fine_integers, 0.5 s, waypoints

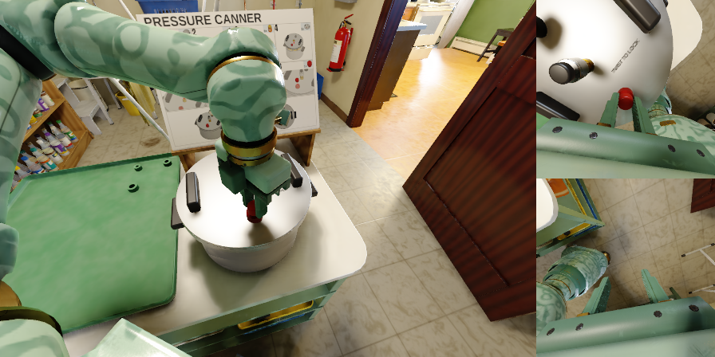R 369 -369 196, 0 0 -100, 43 -90 0, 54. L 375 125 191, 0 0 -100, -42 -91 0, 24. Base. Head 21 46. Camera 183 28 478, 65 24 -72, 35 -94 0
36913,-36920,19640,-30622,-6998,-70,5384,37536,12549,19086,-30657,6764,-20,2397,0,0,0,3578,7989

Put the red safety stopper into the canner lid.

36923,-36922,19642,-30621,-7000,-71,5384,37581,12542,17648,-30659,6763,-20,0,0,0,0,3574,7993
